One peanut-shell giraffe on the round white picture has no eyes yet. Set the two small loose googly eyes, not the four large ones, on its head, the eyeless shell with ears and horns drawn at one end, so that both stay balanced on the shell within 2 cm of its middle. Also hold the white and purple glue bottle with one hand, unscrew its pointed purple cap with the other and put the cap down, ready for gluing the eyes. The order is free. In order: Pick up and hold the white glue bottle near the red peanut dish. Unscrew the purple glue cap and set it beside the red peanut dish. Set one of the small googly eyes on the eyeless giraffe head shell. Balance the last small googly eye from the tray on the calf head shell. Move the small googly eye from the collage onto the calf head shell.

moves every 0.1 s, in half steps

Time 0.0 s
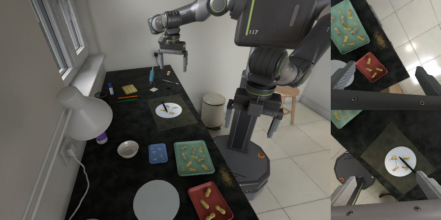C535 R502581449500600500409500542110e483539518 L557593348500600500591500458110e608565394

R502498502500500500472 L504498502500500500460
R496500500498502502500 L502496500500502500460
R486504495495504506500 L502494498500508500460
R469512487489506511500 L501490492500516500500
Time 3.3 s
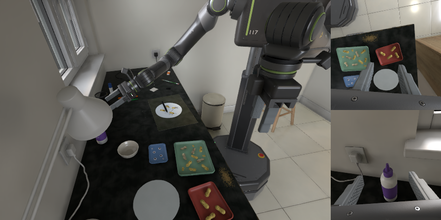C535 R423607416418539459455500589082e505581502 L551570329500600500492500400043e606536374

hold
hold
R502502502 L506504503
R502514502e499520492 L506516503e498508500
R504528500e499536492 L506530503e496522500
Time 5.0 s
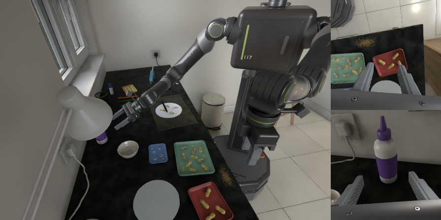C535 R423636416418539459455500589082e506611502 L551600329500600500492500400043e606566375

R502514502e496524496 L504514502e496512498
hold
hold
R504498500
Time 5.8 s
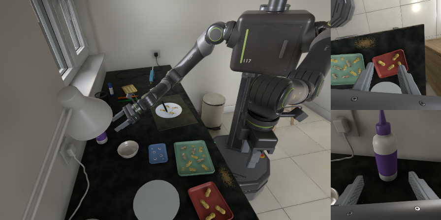C535 R422639416418539459455500589082e505613502 L552603329500600500492500400043e606568374

R467496485
R456500480500500500495
R454502479
R456502480
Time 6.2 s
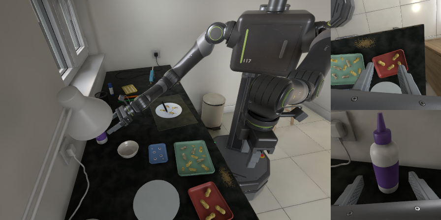C535 R413640411418539459455500589082e501611494 L551603329500600500492500400043e606568374

R460504480
R462506480500500500495
R471504483500500500495
R481502488
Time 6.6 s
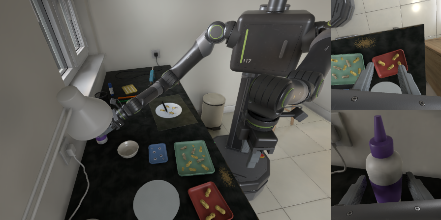C535 R405641407418539459455500589072e498609484 L551603329500600500492500400043e606569374

R492500495
R500498502
hold
R502496502500500500495
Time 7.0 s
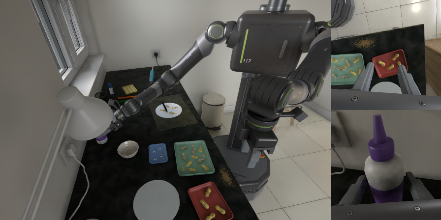C535 R403642406418539459455500589072e498608482 L552603329500600500492500400043e606569374

hold
R504496500500500502495
hold
R504498502500500500495
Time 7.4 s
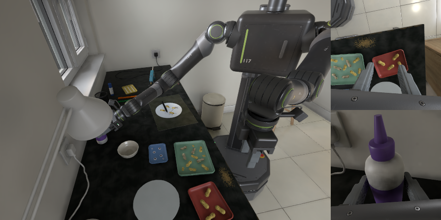C535 R403642406418539459455500589062e498608482 L551603329500600500492500400043e606569374

hold
R502496502500500500495
hold
R502496500500500500495
hold
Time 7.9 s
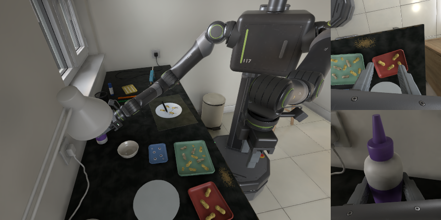C535 R402642406418539459455500589053e498608482 L551603329500600500492500400043e606569374

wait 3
R504496502500500500505
R504494502
R504492502
hold
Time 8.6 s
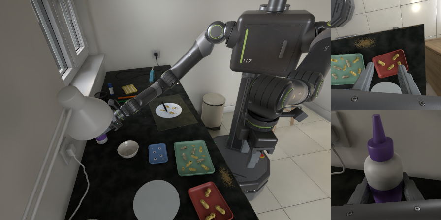C535 R403641406418540459455500589052e498608482 L551603329500600500492500400043e606569374

hold
hold
R510482497 L506498503500506500500
R519464494 L506498503500512500500
R532444485500498502500 L506498503498520500500
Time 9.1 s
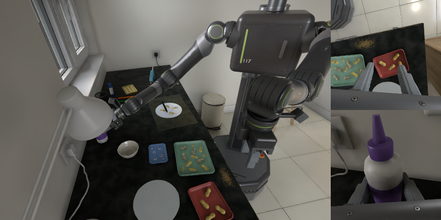C535 R404638405418540459455500589052e498608484 L551603329500600500488500401043e606569374

R549430475500492502500 L506496501498528500500
R568436460500484500500 L506496501500532500500
R585454452500474500500 L506496501500534500500
R596468445498468502500 L506498501500536500500
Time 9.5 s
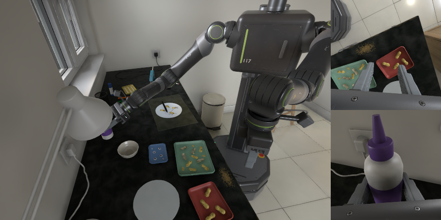C535 R418626397423540449445500583052e498609488 L552602328500600500465500406043e606568374

R598476441498466502500 L506498501500536500500
R600482441500464500500 L506496501500536502500
R602486442500464500500 L506496499500536502500
R602490442500466500500 L508498499500534500500
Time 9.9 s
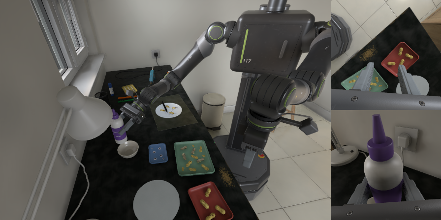C535 R440622384439539431425500566052e503613488 L552602328500600500440500420043e606568374

R604494442500466500500 L508496501500534500500
R604496442498466500500 L506496501500536500500
R604498444498468500500 L506498501500536500500
R604502444500468500500 L506498501500534500500
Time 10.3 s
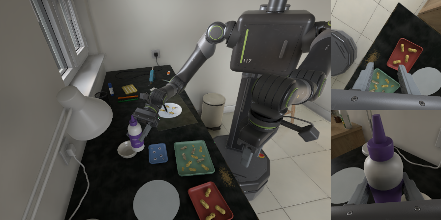C535 R462622372458539418411500546052e510619483 L553602327500600500421500439043e606567373

R604504444500468500500 L506498501500534500500
R604502444498468500500 L506496501500536500500
R604502446498470500500 L506496501500536500500
R604504446500470500500 L506496501500534502500
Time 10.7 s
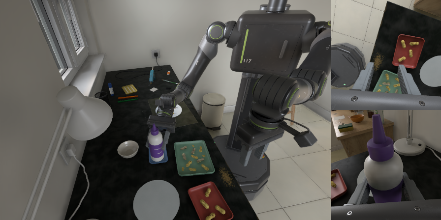C535 R484624359478539411403500524052e520625474 L553602326501600500407501463043e606567373

R604504446500468500500 L506496501500534502500
R602504447500468500500 L508498501500536500500
R601504449500470500500 L506498501500536500500
R603504450500470500500 L506496501500536500500
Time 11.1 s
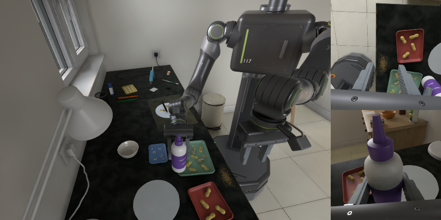C535 R506626347499539408400500501052e531627463 L553601326500600500401500490043e607567373

R603504450500470500500 L506496501500534500500
R603504452500470500500 L506496501500534500500
R601502451498468500500 L506496501500536502500
R601504451500468500500 L506496501500536502500
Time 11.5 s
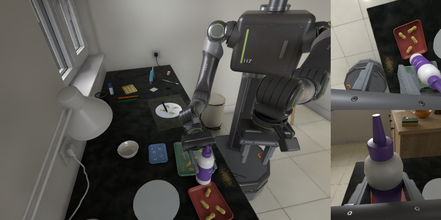C535 R528627335521539410403500477052e541626451 L554601325500600500401500517043e607566372

R601504451500470500500 L506498501500536500500
R601504453500470500500 L504496500500534500500
R595506457500472500500 L504496500500534500500
R571522469500480500500 L506496501500534500500
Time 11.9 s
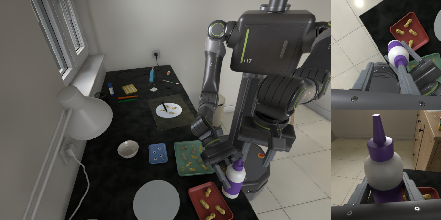C535 R550629324541539418410500455052e549621439 L554601324500600500410500543043e607565372

R546540482500486500500 L506498503500530500500
R521544494 L504498502498522500500
R504540500 L504498504498514500500
R500530504
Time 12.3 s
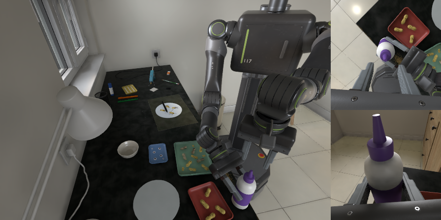C535 R556639321546539420413500450052e551620436 L554600324500600500419501558043e607566372

R500518504
hold
hold
hold
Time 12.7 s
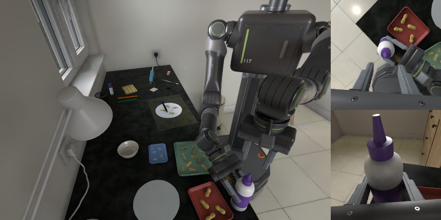C535 R556641321546539420413500450052e551620436 L554601324500600500419501559043e607566372

hold
R502498502 L504508502
L504522502
R502496502 L504538504
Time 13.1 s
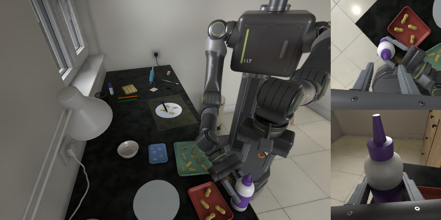C535 R556642321546539420413500450052e551620436 L554604324500600500419500559043e607567372

L504548504
L506554505
L504554502
L504550502
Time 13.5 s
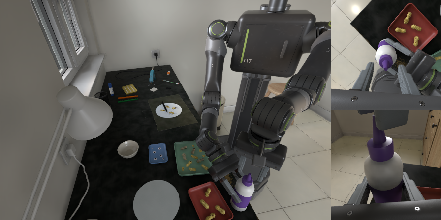C535 R556641321546539420413500450052e551620436 L554616324500600500419500559043e608572374

L504544502
L504536504
L506526505
L506512505
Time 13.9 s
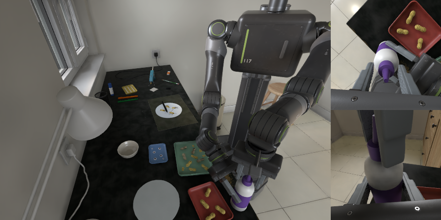C535 R556641321546539420413500450052e551620436 L555624324501600500419501559043e608574375

hold
hold
L504498504500500502460
L504498504500500502460
L504498504500500500460
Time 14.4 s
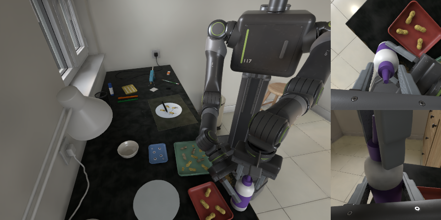C535 R556642321546539420413500450052e551620436 L554624324500600500419500559043e608575375

L504496504
hold
L506498505500500500470
L506498505
hold
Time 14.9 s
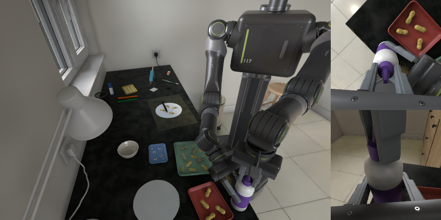C535 R556642321546539420413500450052e551620436 L554624324500600500419500559028e608575375

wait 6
L506496505
hold
hold
L506496505500494500500
L506496505500488500500
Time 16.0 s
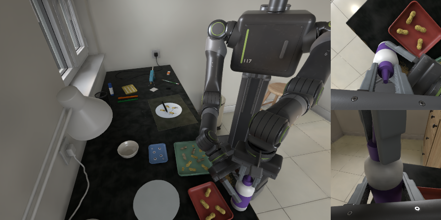C535 R556641321547539421414500449052e551620436 L555624324500600500418500557028e608575375

L504496504500480500500
L504498504500474500500
L504498504500470500500
L504496504500468500500
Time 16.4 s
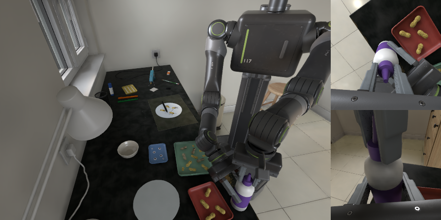C535 R556641321547539421414500449052e550619436 L555624324500600500409500541028e608575375

L504496502500468500500
L504498502500466500500
L504496502498464500500
L506496505498466500500
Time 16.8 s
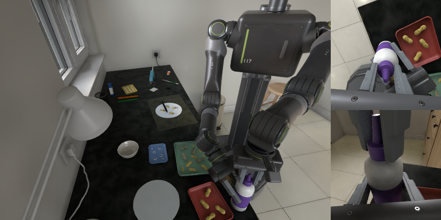C535 R556641321547539421414500449052e550619436 L554624324500600500402500518028e608574375

L506498505498468500500
L504498504500468500500
L504498502500466500500
R502496502500502500500 L504496502498468500500
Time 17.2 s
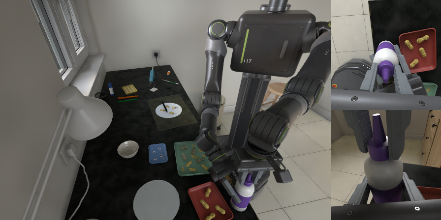C535 R556642321546539420413500450052e550620436 L554624324500600500400500493028e608574375

L506496505498470500500
R502496504 L506498505500470500500
L504498504500468500500
L504496502498470500500
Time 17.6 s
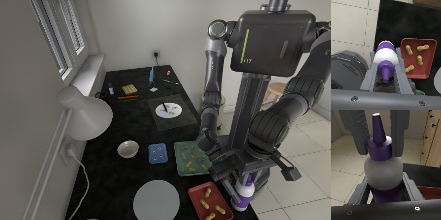C535 R556641321546539420413500451052e551620436 L555624324500600500405500470028e608574375

L504498504498482500500
L506498505
hold
hold
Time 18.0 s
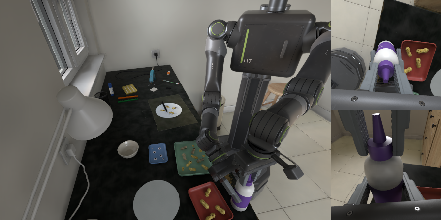C535 R556641321546539420413500450052e551620436 L555624324500600500406500465028e608575375

L504498502500484500500
L504498502500466500500
L504496502498448500500
L506496505498432500500
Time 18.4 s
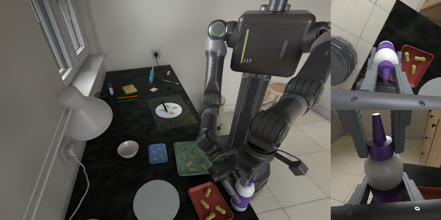C535 R556641321546539420413500450052e551620436 L554624324500600500421500438028e608575375

L506498505500416500500
L504498504500402500500
L504496502498396498500
L504496504498396498500
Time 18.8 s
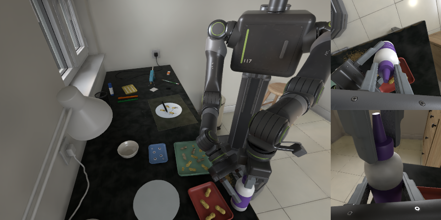C535 R556641321546539420413501451052e551620436 L554624324500600500484500401028e608574375

L506498505500396500500
L506498505500396500500
L506498503500396500500
L506496505500396498500
